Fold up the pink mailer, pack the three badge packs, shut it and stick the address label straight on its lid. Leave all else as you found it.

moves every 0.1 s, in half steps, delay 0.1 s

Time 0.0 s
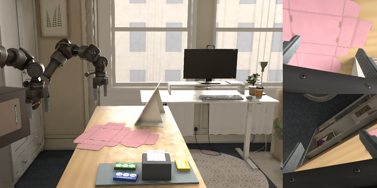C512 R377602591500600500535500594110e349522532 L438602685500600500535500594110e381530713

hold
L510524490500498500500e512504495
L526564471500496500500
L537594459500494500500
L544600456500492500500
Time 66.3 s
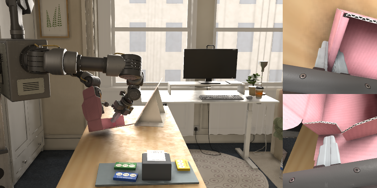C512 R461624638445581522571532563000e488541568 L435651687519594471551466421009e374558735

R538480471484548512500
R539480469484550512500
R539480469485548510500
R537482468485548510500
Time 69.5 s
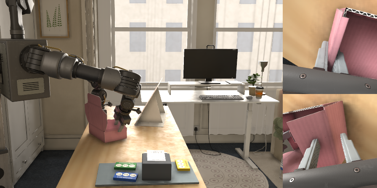C512 R467636643471585545546553429042e486556553 L436652687501600500555500417009e392553718

R497520505473500482494
R492516507477500484500
R482518508480500486500
R482524503478500485500
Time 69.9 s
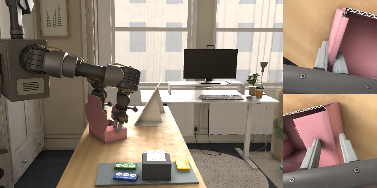C512 R466639645480593531550537422037e486554566 L436652687501600501555501417009e392553717

R487530499473500482500
R490534497472498481500
R490536497472498481500
R493540496474500485500
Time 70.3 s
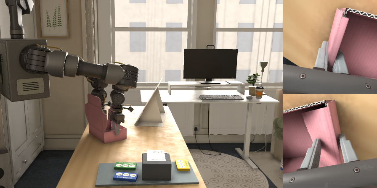C512 R463644645493599512554514417037e484553581 L436652686500600501555501416009e392553717

R494536494479500488490
R499526490488500493490
R505516487497500498464
R505506487
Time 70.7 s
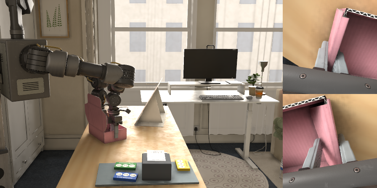C512 R462649644501600500554500416032e480555592 L436652687500600501555501416009e392553717

R506502490
R505502491
R503500495
R498500499
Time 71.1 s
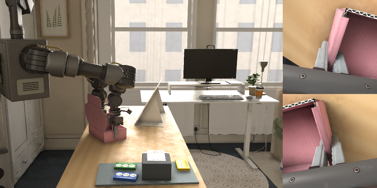C512 R464649642500600502554501416009e482555589 L436652687500600501555501416009e392553717

R497496501 L502502497
hold
hold
hold
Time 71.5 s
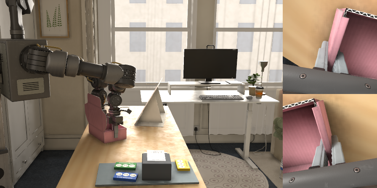C512 R464649642501600500554499416009e481554590 L436652687500600501555500416009e392553717

R500508500500500500505 L502502497497500501505
R501516498
R502524497e498508499
R503532495
R503536495
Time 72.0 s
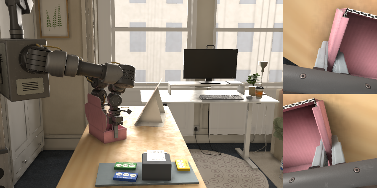C512 R464649642501600500554499416009e481554590 L436652687501600500555500416009e392553717

R503538495 L502504497499500502500
R503542495
R501544494
hold
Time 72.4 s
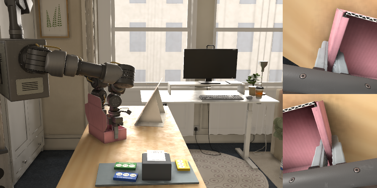C512 R464650642502600501554500416010e481555591 L435652686500600501555500416009e393554717

hold
hold
R500526496498500503490 L504502498499500502490
R499518497 L504500498
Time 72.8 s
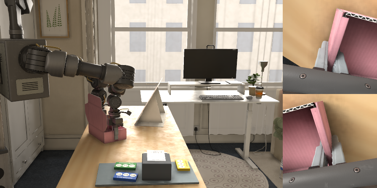C512 R464651642502600501554500416009e481556591 L435652686500600500555500416009e393554717

R498510499
R498502499498500503521
hold
hold
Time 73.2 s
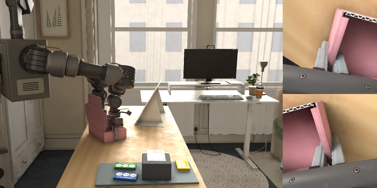C512 R464651642501600500554500416012e481555591 L436652686500600501555501416009e393553717

hold
R500492500500500500500
R502454501
R507412500500500500540e516422496
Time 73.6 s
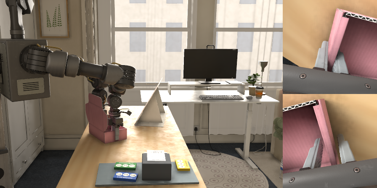C512 R464651642500600500554500416030e481555591 L436652686500600500555500416009e393553717

R525392489e522398482
R543400469e522394462
R553426436499508502500e525420429
R554452406499516502500
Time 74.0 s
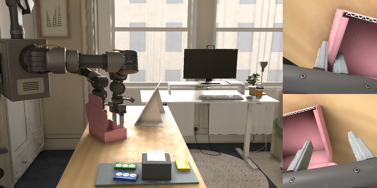C512 R470630638501600500554500416070e485538587 L436652686500600500555500416009e393553717

R541480385500522500500
R528496375500528500500
R516504371500530500500
R515504373500530500500
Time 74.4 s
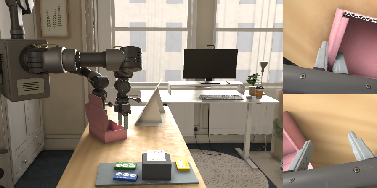C512 R477626614500600501539500408070e489532563 L436652686500600500555500416009e393553717

R514504375497530501500e488496376
R516504371497532501500
R515504373500530500500
R515504370500532500500
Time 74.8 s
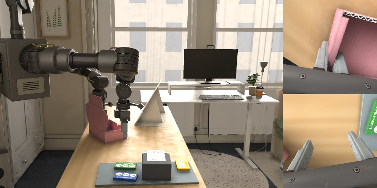C512 R480627587501600500517500402070e486532536 L436652686500600500555500416009e393553717

R515504370500532500500
R517510378500530500500
R512540403497522501500
R509566432497516501500
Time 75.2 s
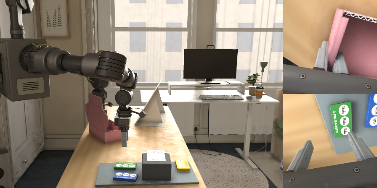C512 R483629561500600501495501400070e474534509 L436652686500600500555500416009e393553717

R506552466
R503522488
hold
hold
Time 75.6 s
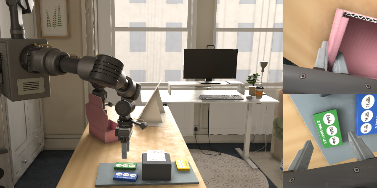C512 R484637555500600500491500400070e471537504 L436652686500600500555500416009e393553717

hold
hold
L497500501
R501500503
hold
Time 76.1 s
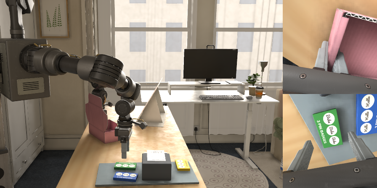C512 R483637555500600500491500400070e471537504 L436652686500600500555500416009e392553717

R499498502
R498498499500502500500
hold
R500506500
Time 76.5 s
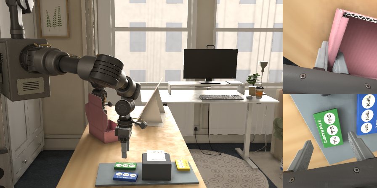C512 R483637555500600500490500400070e471537504 L436652686500600500555500416009e392553717

R499538502500498500500
R499570502500496500500
R500574500
R500558500
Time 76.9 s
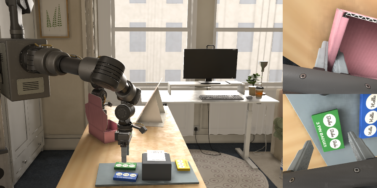C512 R483644555500600500491499400070e472540507 L436652686500600500555500416009e392553717

R500532500
hold
hold
R499498502503500499460
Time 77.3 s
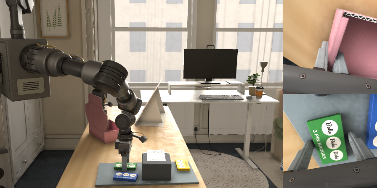C512 R483652555500600499492499400070e474543509 L436652686500600500555500416009e392553717

R499500502503500499460
R498500499500500500460 L498500499
hold
R500500500500500500460
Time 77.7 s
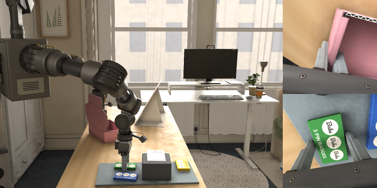C512 R483652555500600500492500400055e473543509 L436652686500600500555500416009e392553717

R500500500500500500490
R500500500500500500490
R500500500500500500490
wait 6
R500446500
R500394504
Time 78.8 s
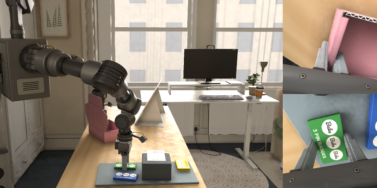C512 R483652555500600501492501400053e473543508 L436652686500600500555500416009e392553717

R498376520500496500500
R494394543499492502500e514460515
R493432581497486501500
R493474613497480501500
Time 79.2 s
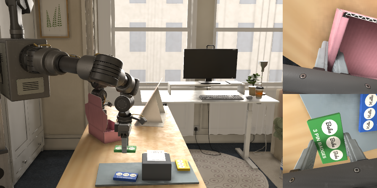C512 R483630559501600501494501400053e471536505 L435652686500600500555500416009e392553717

R489498632499476502500
R488504634499476502500
R484502632500476500500
R481502630503476499500e532498634
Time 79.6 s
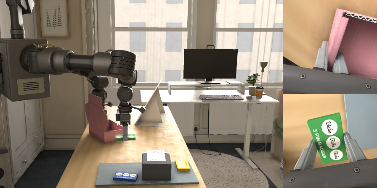C512 R482628584500600500510500400053e484534529 L436652686500600500555500416009e392553717

R476502629503476499500
R473502627500476500500
R462504626500476500500
R456504625501476498500
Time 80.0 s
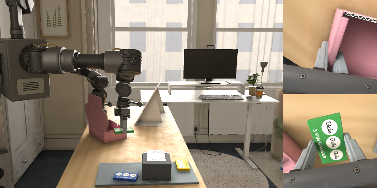C512 R477628611500600500527500404053e489534557 L436652686500600500555500416009e392553717

R451504622503476499500
R452504620502476501500e473504623
R450508619500476500500e462502626
R451516613500478500500
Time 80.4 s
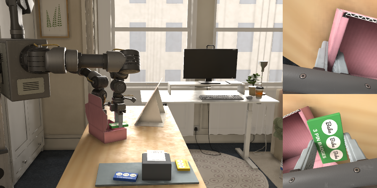C512 R468629636500600500543500410053e486536584 L436652686500600500555500416009e392553717

R452540583501484498500
R456568553503490499500
R463582525
R472584509
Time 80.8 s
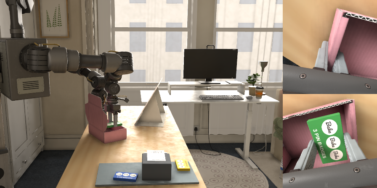C512 R458637655500600500554500416053e478542604 L435652686500600500555500416009e392553717

R483570502
R493552500500500500517
R498528499
hold
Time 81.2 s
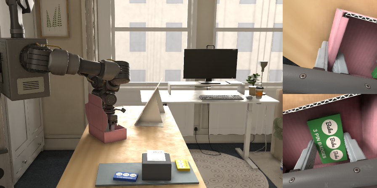C512 R454652657500600500554500416053e474553607 L436652686500600500555500416009e392553717

hold
hold
R500500500
hold
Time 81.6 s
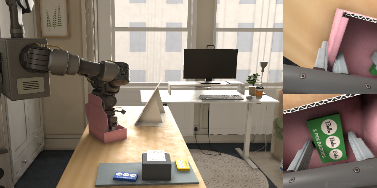C512 R454653657500600500554500416070e473554607 L436652686500600500555500416009e392553717

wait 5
R503454499
R508410498e519434495
R529388489
R545400473500504500500
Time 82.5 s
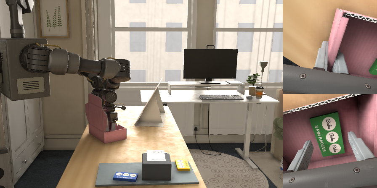C512 R455644656500600501554501416070e475547606 L436652686500600500555500416009e392553717

R558432439500510500500
R558468404497516501500 L501500498500500500500
R554490381499520502500
R551496379500520500500
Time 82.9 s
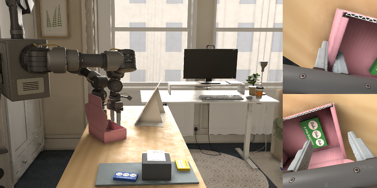C512 R465630645500600500549500413070e483537592 L435652686500600500555500416009e392553717

R545498378500522500500e527492377
R537498379500522500500e517490378
R530498376499522502500
R523498375497520501500
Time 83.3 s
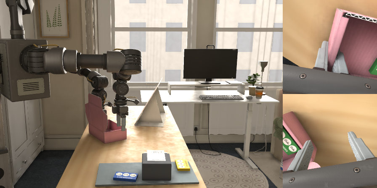C512 R475629619500600501535501406070e489535565 L436652686500600500555500416009e392553717

R519498370498520499500
R516496371500522500500
R515498370500522500500
R514498372500520500500
